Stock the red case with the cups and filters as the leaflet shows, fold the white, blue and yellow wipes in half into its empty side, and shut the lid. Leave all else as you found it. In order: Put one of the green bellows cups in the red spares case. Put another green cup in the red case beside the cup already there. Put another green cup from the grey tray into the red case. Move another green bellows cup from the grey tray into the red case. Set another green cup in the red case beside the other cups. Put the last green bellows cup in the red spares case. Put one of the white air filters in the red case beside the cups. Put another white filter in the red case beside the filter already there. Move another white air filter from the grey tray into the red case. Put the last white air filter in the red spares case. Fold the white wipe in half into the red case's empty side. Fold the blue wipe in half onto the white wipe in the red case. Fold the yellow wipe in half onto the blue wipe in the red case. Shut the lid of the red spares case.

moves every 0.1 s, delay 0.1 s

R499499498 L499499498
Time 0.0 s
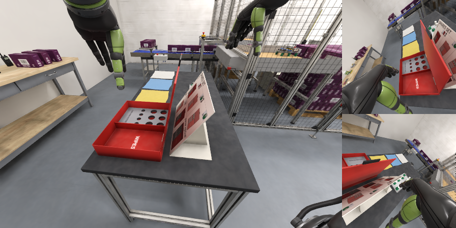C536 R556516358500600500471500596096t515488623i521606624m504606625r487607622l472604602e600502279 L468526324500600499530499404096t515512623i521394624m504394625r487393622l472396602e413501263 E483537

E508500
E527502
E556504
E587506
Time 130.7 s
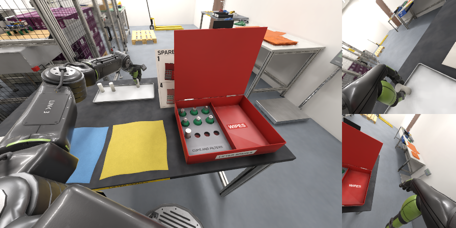C545 R623512299500600500534500594096t515488623i521606624m504606625r487607622l472604602e611499209 L444607428488598513478510403016t515471624i524442626m507438625r490460561l479460555e423549327 E520546

Lt501489497l500500498
L500493498i498506498r500499497l500499498e501493500
L500485498t501488497m499506498l500499498
L500475499
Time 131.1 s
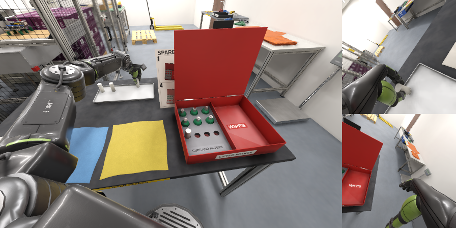C545 R623512299500600500534500594096t515488623i521606624m504606625r487607622l472604602e611499209 L444605428488598513478510403015t515471624i524442626m507438625r491460558l479460552e423548326 E520546

L499468498t502488497r499499499l500499499
L502464491
L506466480
L508473469t501487497i499507498r500498499
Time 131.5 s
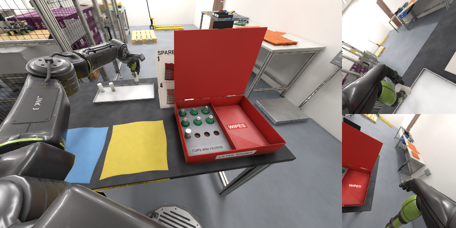C545 R623513299500600500534500594096t515488623i521606624m504606625r487607622l472604602e611499209 L444592426488598513478510403015t515471624i524442626m506439625r490459557l478459551e421542325 E520546

L511482460t501486496i499507497m500506498
L513489456e472485480
L514493455
L515494454
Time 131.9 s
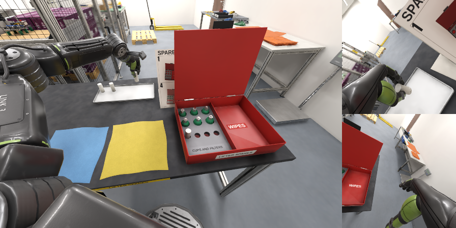C545 R623512299500600500534500594096t515488623i521606624m504606625r487607622l472604602e611499209 L450585409488598514478511403015t515470624i524442625m506439625r490457556l478459551e408534317 E520546

L516495454
L516496455
L516496455
L517497455e490497490
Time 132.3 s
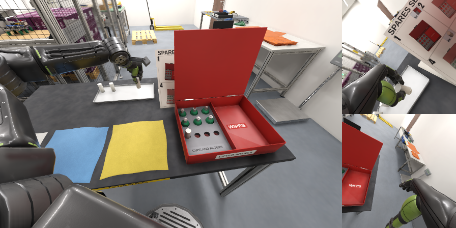C545 R623512299500600500534500594096t515488623i521606624m504606625r487607622l472604602e611499209 L456584390489598513478511403015t515470624i524442625m506439625r490457556l478459551e399533310 E520546

L518498455e493496492
L519498455e496497495
L520498456e498496497
L521498456500501500500i499505499m500508497e502495500
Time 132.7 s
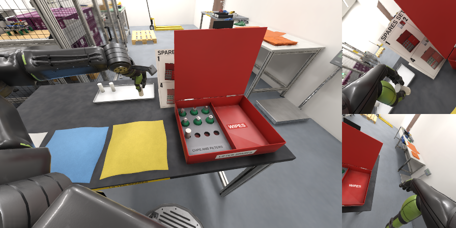C545 R623512299500600500534500594096t515488623i521606624m504606625r487607622l472604602e611499210 L464582371489598513478511403013t515469624i524444624m506438626r490457556l478459551e395532307 E520546

L522499457e506492503
L523499457e510490506
L524499458e515486508
L526499460
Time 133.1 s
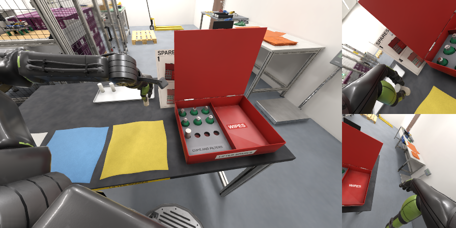C545 R623513299500600500534500594096t515488623i521606624m504606625r487607622l472604602e611499210 L474582352489598514478511403013t515469624i524445625m506438626r490457556l478459551e398529307 E520546

L528499461499501500500
L530500463
L533500465e541478516
L537499471e549478516
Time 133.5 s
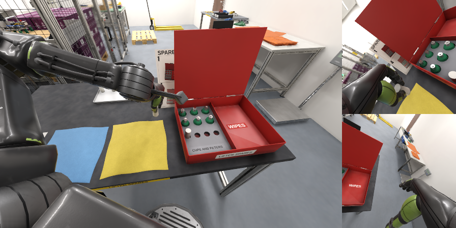C545 R623512299500600500534500594096t515488623i521606624m504606625r487607622l472604602e611499210 L487582336489598514477511403013t515469624i524445625m506438626r490457556l478459551e409522313 E520546

L541499479499501500500t500488497i499503499m500509496e553482514
L544501485e554487512
L545502489e554492509
L546503492e553496507
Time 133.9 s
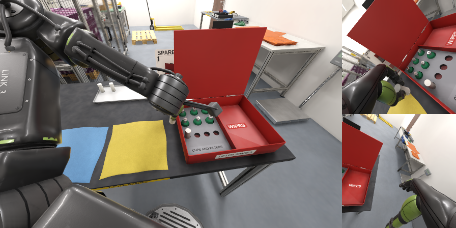C545 R623512299500600500534500594096t515488623i521606624m504606625r487607622l472604602e611499210 L505582328488598513476510403013t515469624i524445625m506438626r490457556l478459551e431514319 E520546

L546504495500501499500e550500504
L542509496e546504503
L534518498
L523525501
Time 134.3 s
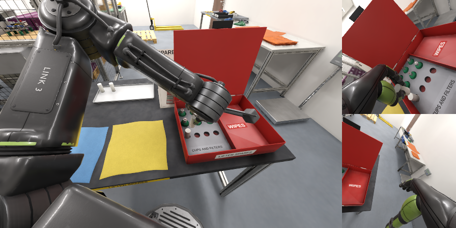C545 R623513299500600500534500594096t515488623i521606624m504606625r487607622l472604602e611499210 L524586326489598513476510404013t515469624i524445625m506438626r490457556l478459551e454514321 E520546

L511529502
L502527502
L499521502
L499512501
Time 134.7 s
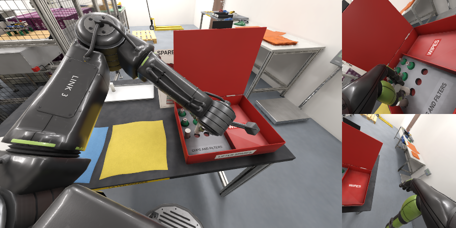C545 R623513299500600500534500594096t515488623i521606624m504606625r487607622l472604602e611499210 L529598327489598513475510404013t515469624i524445625m506438626r490457556l478459551e463521324 E520546

L499505500
hold
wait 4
L498499500
Lt499488496i499502499m500510495
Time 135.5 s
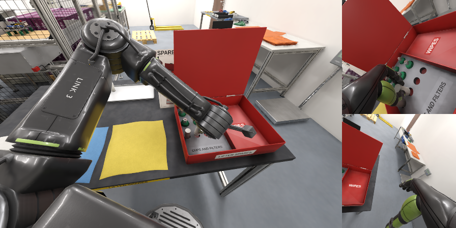C545 R623513299500600500534500594096t515488623i521606624m504606625r487607622l472604602e611499210 L529601327489598513475510404013t515469624i524445625m506438626r490457556l478459551e464523325 E520546

hold
hold
L500502499
L501505499
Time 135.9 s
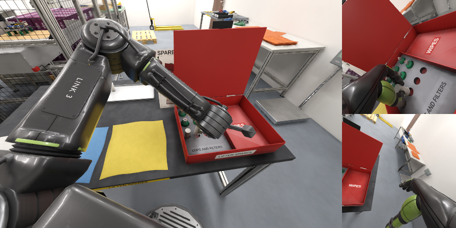C545 R623513299500600500534500594096t515488623i521606624m504606625r487607622l472604602e611499210 L529601328489598513475510404013t514470624i523445625m506438625r490457556l478459551e464523325 E520546

L501506499e505503500
L500507500e505501499
L499507500
L498507500
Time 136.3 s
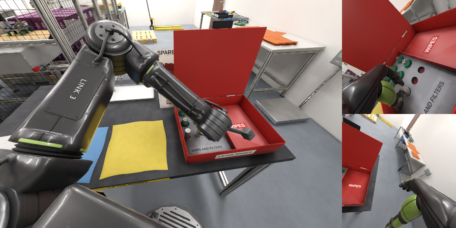C545 R623512299500600500534500594096t515488623i521606624m504606625r487607622l472604602e611499210 L529604328489598513475510404013t514470624i523445625m506438625r490457556l478459551e465524325 E520546

L498507500t500487496i500501500
L499506500
L499503499
hold
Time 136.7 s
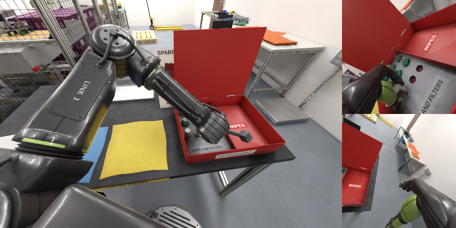C545 R623512299500600500534500594096t515488623i521606624m504606625r487607622l472604602e611499210 L529607328489598513475510404013t515469624i523444625m507438625r490457556l478459551e466526325 E520546

hold
hold
Lt500494499i500501500m500505498
Lt500501500i500501500m500501500
Lt500502500i500498500m500498500
